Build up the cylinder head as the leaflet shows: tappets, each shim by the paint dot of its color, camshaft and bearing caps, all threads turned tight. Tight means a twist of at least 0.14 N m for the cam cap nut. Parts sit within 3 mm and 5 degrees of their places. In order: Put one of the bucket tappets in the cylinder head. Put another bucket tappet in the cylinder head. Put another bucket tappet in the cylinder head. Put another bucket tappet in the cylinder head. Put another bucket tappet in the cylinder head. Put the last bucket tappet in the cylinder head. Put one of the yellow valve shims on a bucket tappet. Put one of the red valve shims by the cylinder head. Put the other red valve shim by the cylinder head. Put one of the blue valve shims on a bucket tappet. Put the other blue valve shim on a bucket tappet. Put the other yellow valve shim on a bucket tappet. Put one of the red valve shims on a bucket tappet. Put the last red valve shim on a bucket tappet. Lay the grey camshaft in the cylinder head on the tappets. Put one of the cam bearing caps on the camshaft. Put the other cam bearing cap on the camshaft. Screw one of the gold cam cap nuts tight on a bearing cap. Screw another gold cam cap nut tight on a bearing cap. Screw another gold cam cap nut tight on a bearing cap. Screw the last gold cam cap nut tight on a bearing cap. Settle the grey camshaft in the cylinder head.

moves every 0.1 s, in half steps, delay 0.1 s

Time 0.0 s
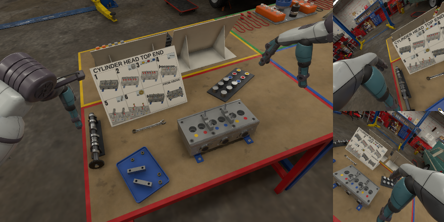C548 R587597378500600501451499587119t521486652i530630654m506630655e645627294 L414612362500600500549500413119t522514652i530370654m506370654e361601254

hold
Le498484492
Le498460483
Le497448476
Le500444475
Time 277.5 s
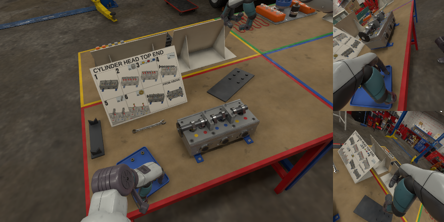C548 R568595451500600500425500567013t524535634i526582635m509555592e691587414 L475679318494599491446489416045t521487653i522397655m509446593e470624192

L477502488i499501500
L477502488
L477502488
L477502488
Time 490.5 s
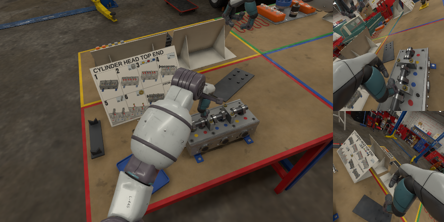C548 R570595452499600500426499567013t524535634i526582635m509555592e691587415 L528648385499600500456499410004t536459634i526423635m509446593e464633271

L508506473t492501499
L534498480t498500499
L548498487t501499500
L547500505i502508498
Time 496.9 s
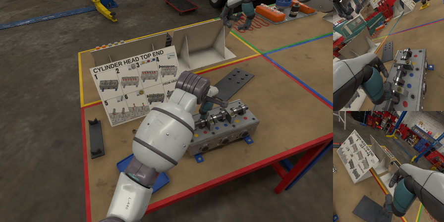C548 R569595452500600500426500567013t524535634i526582635m509555592e690587415 L533649385500600500457500410005t524461633i527424634m509446593e463633270

L459504521i499498501
L450506512
L452506492t490502500i500498501
L457506475t484505501e488500455
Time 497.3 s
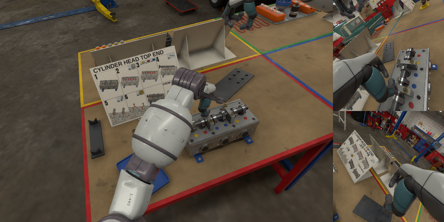C548 R569595452500600500426500567013t524535634i526582635m509555592e691587415 L529648387500600500456500410000t539456632i526424635m509446593e464634272

L470504470t482508501e490496460
L505504473t491502500
L534500480t499500500
L548500487t502499500
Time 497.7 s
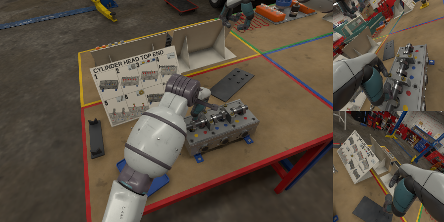C548 R566596452500600500425500567013t524535634i526582635m509555592e690588415 L525649382500600500457500410009t521462633i526419636m509446593e462633265

L550502504i501507498
L529502527i501507498
L499502536i500501499
L477504531i500499500
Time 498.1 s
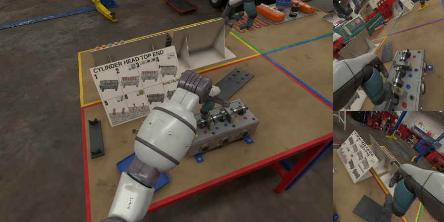C548 R568595452500600500426500567013t524535634i526582635m509555592e691587415 L533649385500600500456500410006t526461633i527424635m509446593e464634272

L464502521
L455502512t494498500e496498486
L453504495t489496499e493498471
L465506477t491495498e492502464
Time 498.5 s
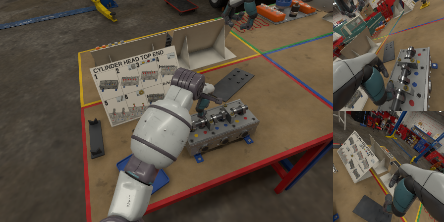C548 R569595452500600500426499567013t524535634i526582635m509555592e691588415 L527648387499600500456500410008t527463634i526423635m509446593e464633271

L497504467t498499499e491502466
L524498468t501500500
L542496477
L559500484i501505498
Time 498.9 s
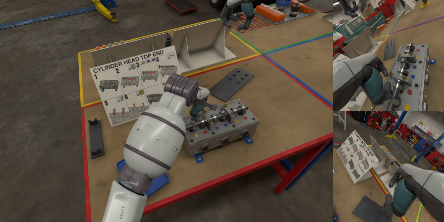C548 R567596453500600500425500567013t524535634i526582635m509555592e690588415 L523649382500600501458500409008t523460633i525418637m509446593e462633265

L568500500i501507497
L573500517
L561498522i501504498
L499496527i500501500
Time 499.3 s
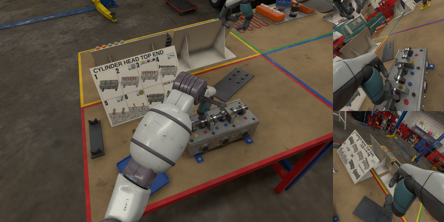C548 R568596452500600500426500567013t524535634i526582635m509555592e690587415 L532649385500600500457500410006t524462633i527424634m509446593e463634270

L461504522i500499501
L448506513i500498501
L449506493t494501500e493498471
L457504475t485504501
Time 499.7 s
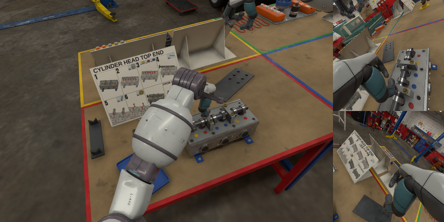C548 R569595452500600500426500567013t524535634i526582635m509555592e691587415 L529649386500600500456500410002t539457632i527423635m509446593e464633270

L475504471t481505501
L511504476t493501500
L524500497t499500500
L529500513t502499500
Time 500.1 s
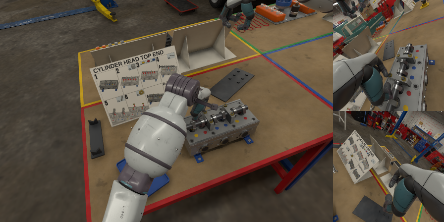C548 R567596452500600500425500567013t524535634i526582635m509555592e690587415 L525649383500600500457500410008t522462633i526421636m509446593e462634266

L526500512
Li500502499
Lt501500500i500501500
Li499500500
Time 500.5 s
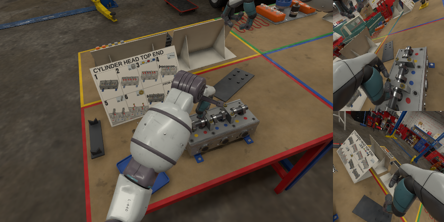C548 R568596452500600500426500567013t524535634i526582635m509555592e691587415 L529649384500600500456500410006t524461633i526423635m509446593e463634269

Li500499500
hold
L504498502
hold
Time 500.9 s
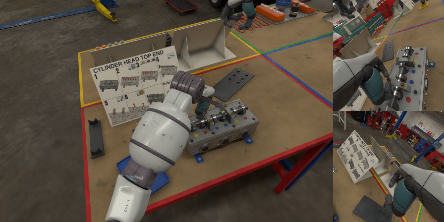C548 R568596452500600500426500567013t524535634i526582635m509555592e691587415 L529649384500600500456500410006t524461633i526423635m509446593e463634269

hold
hold
L502502501500502500500t500497500i500503500
L502502501501504498500t500495500i500505500
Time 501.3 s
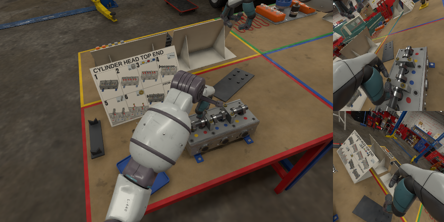C548 R568596452500600500426500567013t524535634i526582635m509555592e691587415 L529649384500600500456500410006t524460633i526423635m509446593e463634269

L502502501
L500500500500504500500t500497500i501505500
Lt500502500i501505500
L501502503500504500500t500501500i500501500
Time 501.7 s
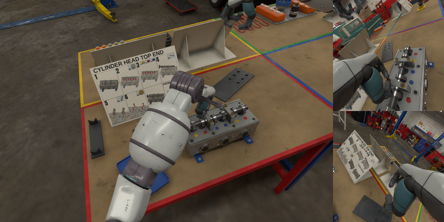C548 R568596452500600500426500567013t524535634i526582635m509555592e691587415 L529649384500600500453500412000t524457633i527428636m509446593e463634269

L500502500500504500500t500498498i500502498m500500498
L500502500500504500500t500495498i500503498m500500497
L500502500500504500500m500500497
L500500500500504500500t501496499m500500498
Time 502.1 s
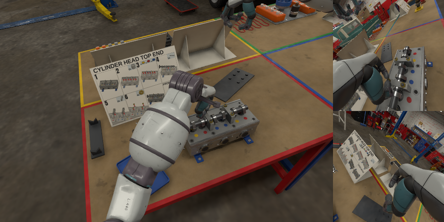C548 R568596452500600500426500567013t524535634i526582635m509555592e691587415 L529649385500600500450500413000t524457633i527428635m509446591e464635270

L500502500500504500500m500500498
L500502500500504500500t501495498i501504498
L500502500500504500500i501505498m500500498
L500502500500504500500
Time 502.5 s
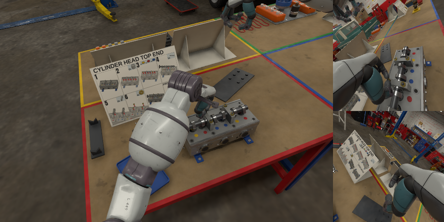C548 R568596452500600500426500567013t524535634i526582635m509555592e691587415 L529649385500600500448500415000t524457633i527428635m509446589e464635270

L500502500500504500500
L500502500500504500500t501493498i501506497m500500499
L500502500500504500500
L500502500500504500500t501492497i502508496m500500498
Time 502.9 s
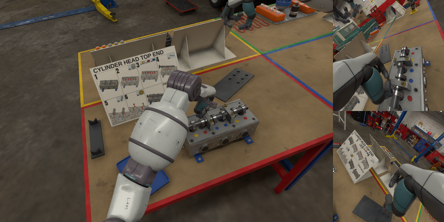C548 R568596452500600500426500567013t524535634i526582635m509555592e691587415 L529649385500600501445501416000t524457633i527429635m509446587e464635270

L502502501500504500500
L502502501500504500500
L502502501500504500500t501491496i501509495m500500499
L502502501500504500500
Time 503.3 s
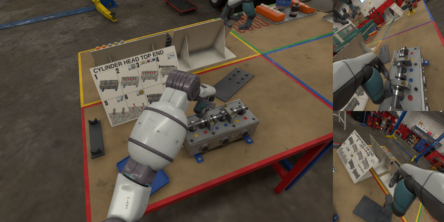C548 R568596452500600500426500567013t524535634i526582635m509555592e691587415 L529649385500600501442501418000t525457633i528429635m509446586e464636271

L500502500499504502500t500490495i501510494m500500499
L500502500499504502500
L502502501500504500500t501489495i502511494m500500498
L502502501500504500500t501488495i502512494m500499497
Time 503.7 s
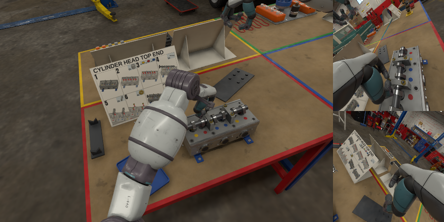C548 R568596452500600500426500567013t524535634i526582635m509555592e691587415 L529649385500600500440500420000t525457633i527429635m509446584e464636271

L502502501500504500500e498494499
L502502501500504500500t501487494i503513493
L500502500500504500500
L500502500500504500500t501486493i503514492
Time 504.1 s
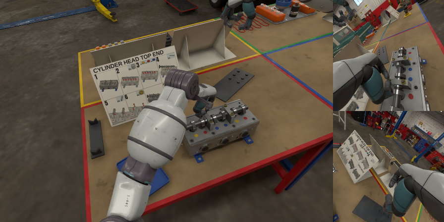C548 R568596452500600500426500567013t524535634i526582635m509555592e691588415 L529649385500600501437500422000t525456633i528429636m509445582e464635271

L502504501500504500500
L502504501500504500500t501485493i502515491
L502504501498504499500
L502504501498504499500
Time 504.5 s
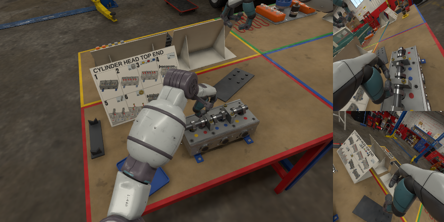C548 R568596452500600500426500567013t524535634i526582635m509555592e691588415 L529649385500600500435501424000t525456633i534431635m509445582e464636272

L502504501500504500500t502483491i496514491m500500499
L502504501500504500500
L502504501500506500500t503482491i494514491m500500498
Lt505482490i493513491
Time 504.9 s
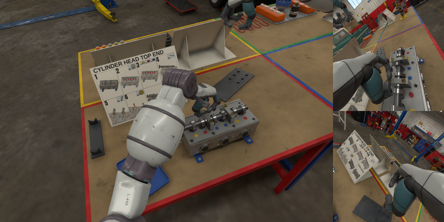C548 R568596452500600500426500567013t524535634i526582635m509555592e691588415 L529649385501600500432501426000t522456633i537432635m509445581e464636273

Lt506481490i494514490
Lt506481489i498517488m500500499
hold
hold
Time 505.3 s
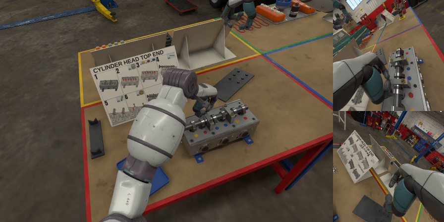C548 R568596452500600500426500567013t524535634i526582635m509555592e691588415 L530649384500600500432500427000t524457634i528429636m509445579e464636273

L498504504500510500500
L500504504500520500500
L500504504500522500500
L501504503500522500500
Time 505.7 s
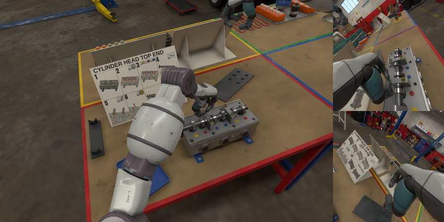C548 R568596452500600500426500567013t524535634i526582635m509555592e691588415 L530649385500600500425500434000t525457634i528430636m509445579e465637274

L499504502500522500500
L501504503500522500500
L501504503500522500500
L501504503500522500500
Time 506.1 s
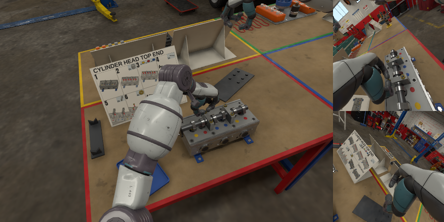C548 R568596452500600500426500567013t524535634i526582635m509555592e691588415 L530649385500600501415501447000t525457634i528430636m509445579e466638278

L501504503500522500500
L501504503498522499500e507498517
L499506502497522501500
L501504503499520502500
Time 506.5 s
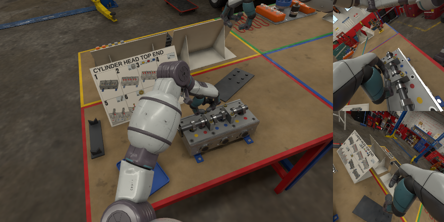C548 R568595452500600500426500567013t524535634i526582635m509555592e691587415 L530649385501600500408501462000t525457634i528430636m509445579e468638282

L499504502500512500500
Li503517489
hold
hold
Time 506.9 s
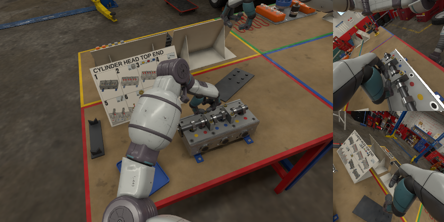C548 R568596452500600500426500567013t524535634i526582635m509555592e691587415 L530649385500600500405500469000t525457634i527430635m509445579e469638284

L501504503500510500500
L501504503500518500500
L501504503500522500500
L502504501500522500500
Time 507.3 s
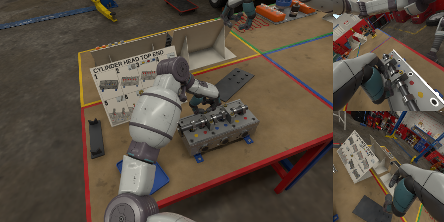C548 R568596452500600500426500567013t524535634i526582635m509555592e691587415 L530649385500600500403500477000t526457634i527430635m509445579e469639286

L502504501500522500500
L502504501500522500500
L502504501500522500500
L502504501499522502500
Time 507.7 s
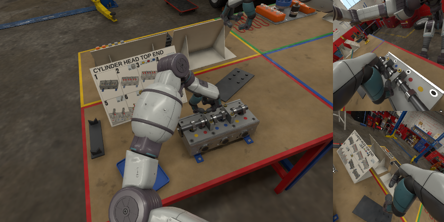C548 R568596452500600500426500567013t524535634i526582635m509555592e691587415 L530649385500600501400500493000t526457634i527430635m509445579e471639290

L502504501499522502500e509494521
L502504501498522499500
L500504500498522499500
L500504500500520500500
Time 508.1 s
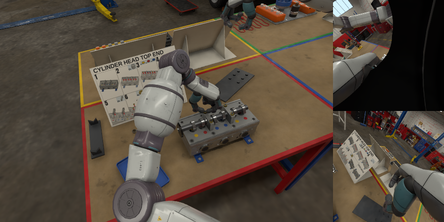C548 R568596452500600500426500567013t524535634i526582635m509555592e691587415 L530649385501600500401501510000t526457634i527430635m509445579e473639295

L502504501500514500500
hold
hold
hold
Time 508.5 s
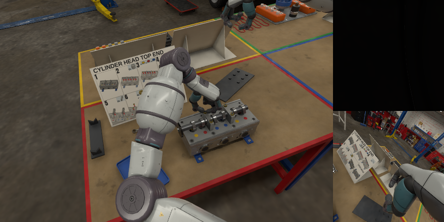C548 R568596452500600500426500567013t524535634i526582635m509555592e691587415 L530649385501600500402501518000t526457634i527430635m509445579e475639297

L500504500500508500500
L500504500500518500500e502480508
L500504500500522500500e499462506
L500504500500522500500e501462507
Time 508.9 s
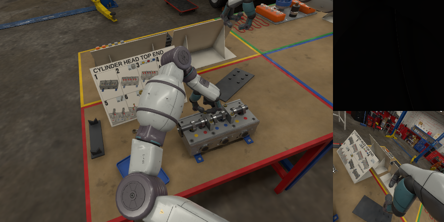C548 R568596452500600500426500567013t524535634i526582635m509555592e691587415 L531649384500600500404500527000t526457634i527430635m509445579e475637298

L500504500500522500500e502462508
L500504500500522500500e502458505
L500504500499522502500e504464509
L500504500499522502500e506476510
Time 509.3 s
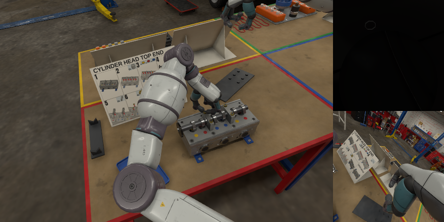C548 R568596452500600500426500567013t524535634i526582635m509555592e691587415 L531649384500600500409500542000t526457634i527430635m509445579e475628300

L500504500500522500500e506474510
L500504500500522500500e504466505
L500504500500522500500e507460508
L500504500500520500500e506466506
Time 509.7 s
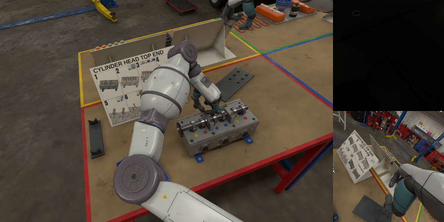C548 R568596452500600500426500567013t524535634i526582635m509555592e691588415 L531649384500600500418500557000t526457634i527430635m509445579e477621302

L500504500500512500500t502480488
hold
hold
L499502502500498500500t502484492i503513492
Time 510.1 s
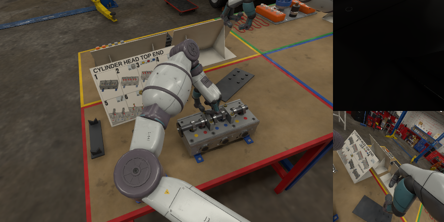C548 R568596452500600500426500567013t524535634i526582635m509555592e691588415 L531649384500600500422500563000t526457634i527430635m509445579e478617303

L501502503500496500500t501495498i501505498
L501502503500494500500t500501500i499500500
L501502503500494500500i499499500e499492497
L499502502500494500500t500502500
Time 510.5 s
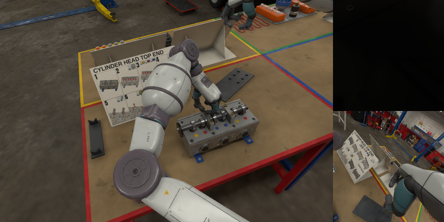C548 R568596452500600500426500567013t524535634i526582635m509555592e691587415 L531649384500600500420500560000t526457634i527429635m509445579e477616303

L500500500500492500500i500498500
L500498500500482500500t500504500i500496500m500500501
L499494502500470500500t499504500i499494500m500501505
L497496501500462500500t499502500m500500507
